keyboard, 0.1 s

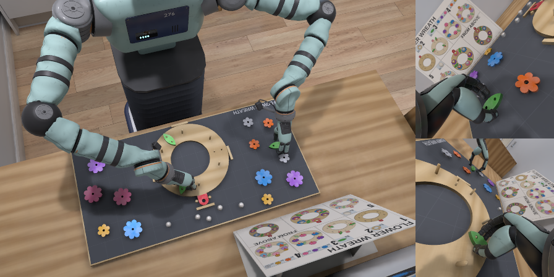R -27 1090 325, 0 100 0, 98 0 -20, 18, tips 13 23 104, 20 54 105, 5 54 106. L 293 1094 475, 0 100 0, -23 0 97, 32, tips 13 -17 104, 20 -61 105, 5 -61 105. Base. Camera 1128, 4 91 41, 100 -5 0

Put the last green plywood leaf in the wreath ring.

R> x15 L> f2
